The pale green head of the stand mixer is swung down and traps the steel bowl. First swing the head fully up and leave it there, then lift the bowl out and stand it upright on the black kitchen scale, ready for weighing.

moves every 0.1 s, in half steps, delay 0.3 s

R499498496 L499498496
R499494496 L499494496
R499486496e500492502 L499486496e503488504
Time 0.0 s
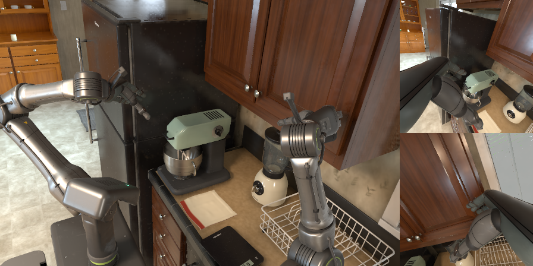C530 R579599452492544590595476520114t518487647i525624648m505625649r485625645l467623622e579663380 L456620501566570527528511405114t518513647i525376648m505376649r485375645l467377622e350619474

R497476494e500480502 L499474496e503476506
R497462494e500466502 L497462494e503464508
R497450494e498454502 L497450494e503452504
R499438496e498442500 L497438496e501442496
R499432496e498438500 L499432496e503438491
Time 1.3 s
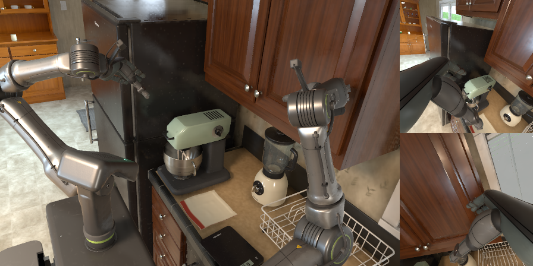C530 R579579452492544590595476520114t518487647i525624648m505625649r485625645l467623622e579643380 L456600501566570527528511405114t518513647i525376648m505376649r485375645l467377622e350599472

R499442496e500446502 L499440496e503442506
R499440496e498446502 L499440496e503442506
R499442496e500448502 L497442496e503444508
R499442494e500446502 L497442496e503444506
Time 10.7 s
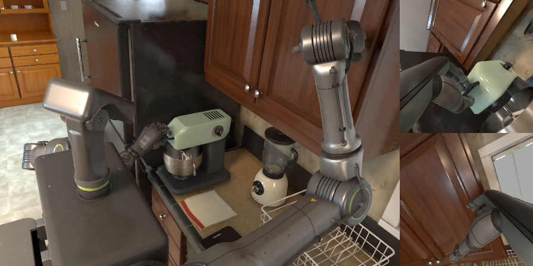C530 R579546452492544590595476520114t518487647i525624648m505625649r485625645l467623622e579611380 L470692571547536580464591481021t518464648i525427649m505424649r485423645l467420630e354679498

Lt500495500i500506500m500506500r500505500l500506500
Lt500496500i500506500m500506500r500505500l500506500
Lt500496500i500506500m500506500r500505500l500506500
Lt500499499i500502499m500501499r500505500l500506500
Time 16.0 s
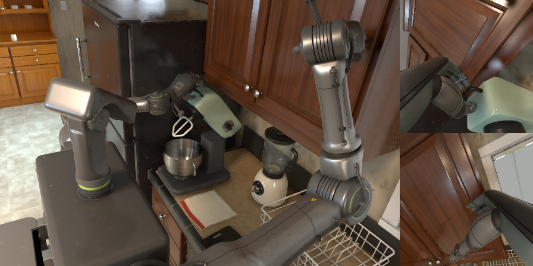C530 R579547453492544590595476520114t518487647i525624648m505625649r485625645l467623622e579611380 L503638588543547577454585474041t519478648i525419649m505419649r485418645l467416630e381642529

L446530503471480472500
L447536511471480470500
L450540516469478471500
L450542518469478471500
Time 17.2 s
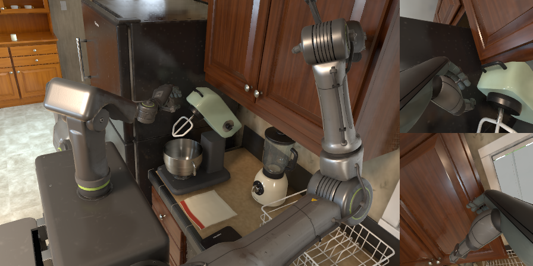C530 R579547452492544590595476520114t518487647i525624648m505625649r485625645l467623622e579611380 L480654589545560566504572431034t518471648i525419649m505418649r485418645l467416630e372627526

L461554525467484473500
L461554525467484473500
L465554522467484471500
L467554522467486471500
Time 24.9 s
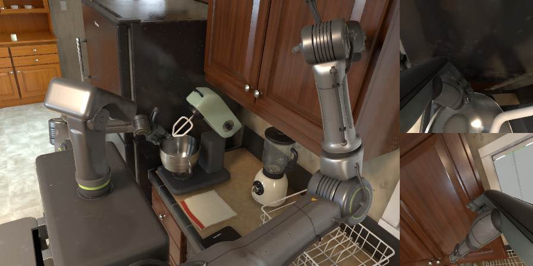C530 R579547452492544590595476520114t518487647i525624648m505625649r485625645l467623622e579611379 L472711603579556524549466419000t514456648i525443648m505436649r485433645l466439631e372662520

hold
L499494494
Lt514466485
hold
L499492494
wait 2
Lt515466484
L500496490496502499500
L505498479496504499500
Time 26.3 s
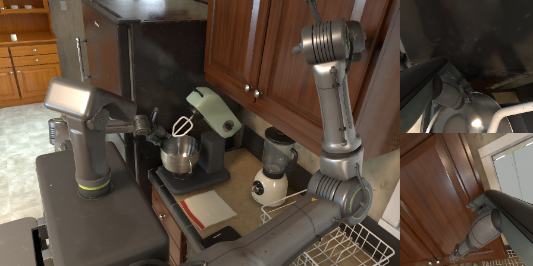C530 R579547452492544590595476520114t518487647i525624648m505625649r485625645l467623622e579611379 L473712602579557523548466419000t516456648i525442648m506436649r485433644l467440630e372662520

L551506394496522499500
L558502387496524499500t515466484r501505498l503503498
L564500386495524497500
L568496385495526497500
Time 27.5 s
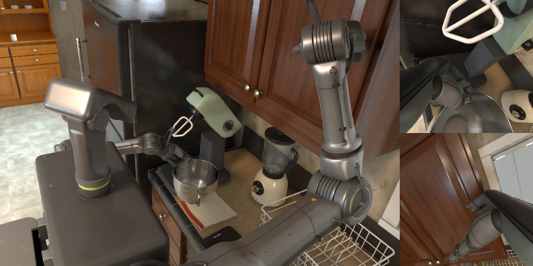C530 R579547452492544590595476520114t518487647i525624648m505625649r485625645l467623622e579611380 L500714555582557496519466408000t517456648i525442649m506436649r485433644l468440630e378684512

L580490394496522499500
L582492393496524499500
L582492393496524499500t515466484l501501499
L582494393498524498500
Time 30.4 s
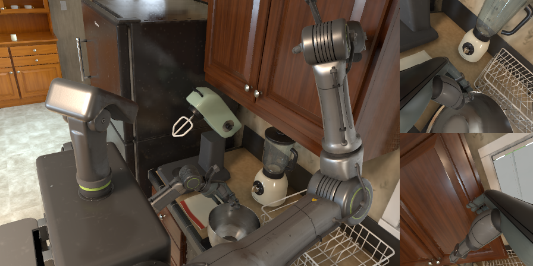C530 R579547452492544590595476520114t518487647i525624648m505625649r485625645l467623622e579610380 L549724495573557461478466409000t519456648i525441649m506436649r485433644l468440629e434731466

hold
Lt513466484i499513494m499508496r500506497l500499500
hold
hold
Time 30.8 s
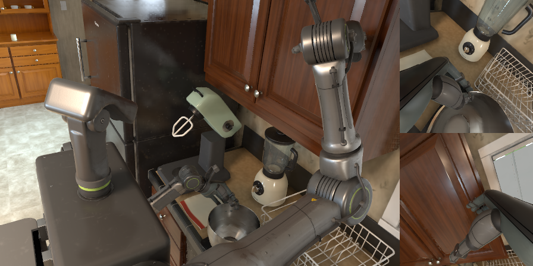C530 R579547452492544590595476520114t518487647i525624648m505625649r485625645l467623622e579610380 L548725495572557461477466409000t519456648i525441649m506436649r485433644l468440629e434731466

L499496494500500500500t507482493i498506497m501505498r501503499
Lt499500500i499500500m501501500r501500500l500501500
Lt500501500i499499500m501500500l499500500
L499498496498500500500m500499500r500499500l500499500
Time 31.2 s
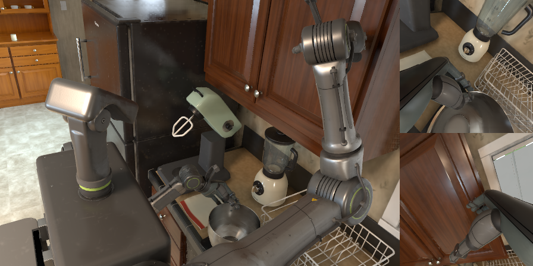C530 R579547452492544590595476520114t518487647i525624648m505625649r485625645l467623622e579610380 L549724495572557461478466409000t520456648i527441649m504435649r485433644l468439629e434731466

Lt501500500i500499500
Li500499500m500498500r500499500l500498500
Lt500504499i500494500m501495499r500495500l500495500
Lt499507500i500486500m500490500r500494499l500491500
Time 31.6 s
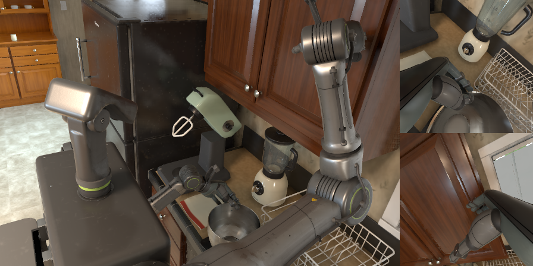C530 R579547452492544590595476520114t518487647i525624648m505625649r485625645l467623622e579610380 L549724495573557461477466409004t519458648i526439649m505434649r485432645l468439629e434731465

Li500484500m500491500r500493499l499487501
Lt499503500i499488499m499495500r500492500l499488501
Li499497500r500497501
Lr500500501
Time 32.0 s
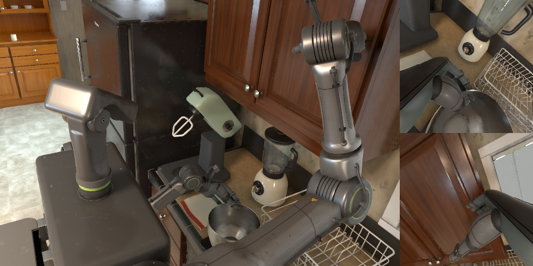C530 R579547452492544590595476520114t518487647i525624648m505625649r485625645l467623622e579610380 L549724495573557461477466409012t519461648i526433649m506429649r485427644l468434629e434731466

L496492501t500504500i500498500m500497500r500499500l500495500
L490484502t500507500i500494500m500493500r500494500l500492500
L483468507t500510500i500491500m500490500r500491500l500489500
L473454510
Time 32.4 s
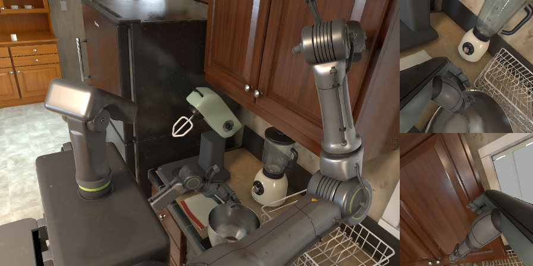C530 R579547452492544590595476520114t518487647i525624648m505625649r485625645l467623622e579610380 L549724494573557461477466409022t518464648i525423649m505424649r485422645l467422630e434731466

L464434518
L455416524
L450402530
L451394534
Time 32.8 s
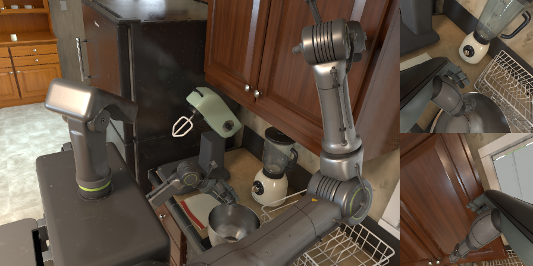C530 R579547452492544590595476520114t518487647i525624648m505625649r485625645l467623622e579610380 L546719496573557461478466409041t518474648i525415649m505414649r485414645l467411630e433730470

L456394540
L464398540
L474412537
L482432527
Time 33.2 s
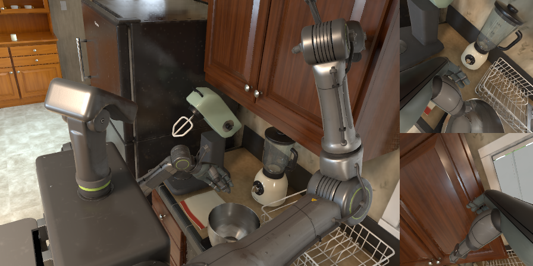C530 R579547452492544590595476520114t518487647i525624648m505625649r485625645l467623622e579610380 L539706501573557461478466409043t518475648i525414649m505414649r485413645l467411630e427722487

L489454518
hold
L496486503
hold
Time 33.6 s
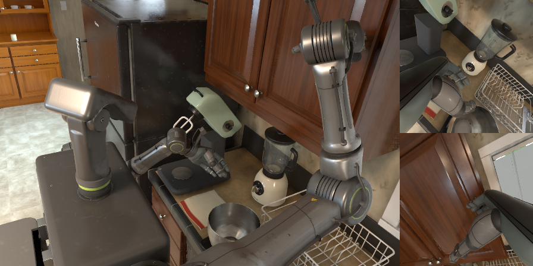C530 R579547452492544590595476520114t518487647i525624648m505625649r485625645l467623622e579610380 L534691508573557461478466409043t518475648i525414649m505414649r485413645l467411630e422707507

hold
hold
hold
hold
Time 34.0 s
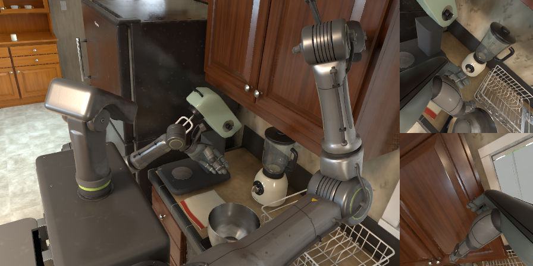C530 R579547452492544590595476520114t518487647i525624648m505625649r485625645l467623622e579610380 L534689509572557461478466409043t518475648i525414649m505414649r485413645l467411630e421703511

hold
hold
L498498498
hold
hold
L499498496
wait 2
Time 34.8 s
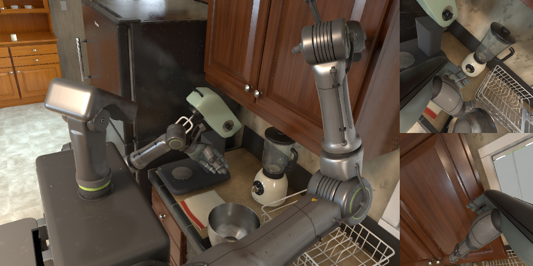C530 R579547452492544590595476520114t518487647i525624648m505625649r485625645l467623622e579610380 L533689509573557461477466409043t518475648i525414649m505414649r485413645l467411630e421703511

hold
hold
hold
hold
hold
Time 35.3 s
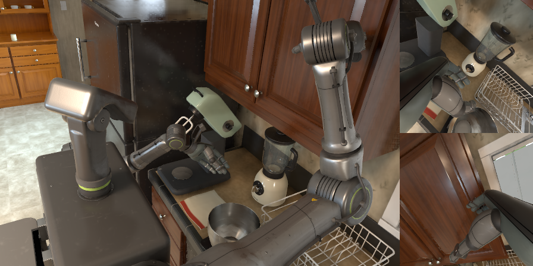C530 R579547452492544590595476520114t518487647i525624648m505625649r485625645l467623622e579610380 L534689509572557461477466409043t518475648i525414649m505414649r485413645l467411630e421703511

hold
hold
hold
hold
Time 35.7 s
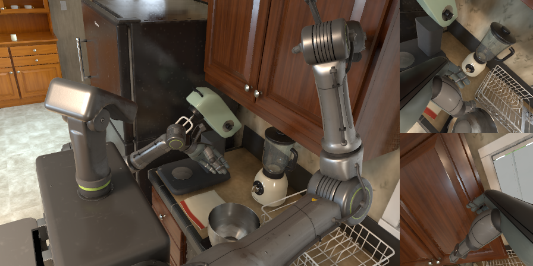C530 R579547452492544590595476520114t518487647i525624648m505625649r485625645l467623622e579610380 L534689509573557461477466409043t518475648i525414649m505414649r485413645l467411630e421703511

hold
hold
hold
hold
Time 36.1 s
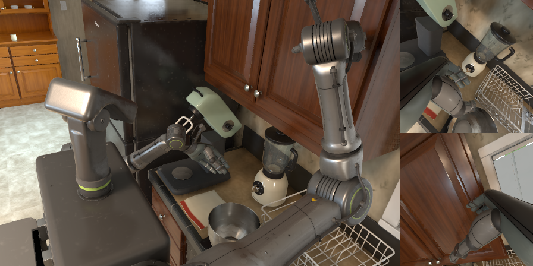C530 R579547452492544590595476520114t518487647i525624648m505625649r485625645l467623622e579610380 L534689509573557461477466409043t518475648i525414649m505414649r485413645l467411630e421703511

done
